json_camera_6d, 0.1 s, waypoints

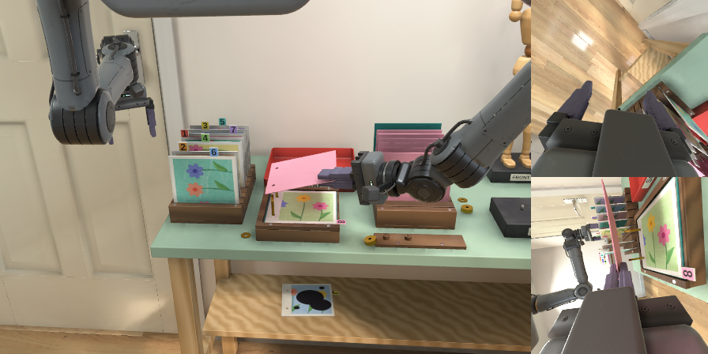R 124 2 1078, -83 -1 56, 26 88 40, 5. L -334 -106 1315, 4 90 43, 92 -20 34, 94. Base. Camera 599, -4 -90 -43
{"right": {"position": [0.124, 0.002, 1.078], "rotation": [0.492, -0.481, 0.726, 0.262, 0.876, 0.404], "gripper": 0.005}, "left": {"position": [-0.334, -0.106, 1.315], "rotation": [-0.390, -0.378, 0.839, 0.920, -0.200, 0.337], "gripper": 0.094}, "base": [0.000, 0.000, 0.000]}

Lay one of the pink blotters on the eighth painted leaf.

{"right": {"position": [0.122, 0.014, 1.086], "rotation": [0.505, -0.465, 0.727, 0.250, 0.885, 0.393], "gripper": 0.000}, "left": {"position": [-0.333, -0.106, 1.316], "rotation": [-0.387, -0.380, 0.840, 0.921, -0.198, 0.335], "gripper": 0.094}, "base": [0.001, 0.000, 0.000]}
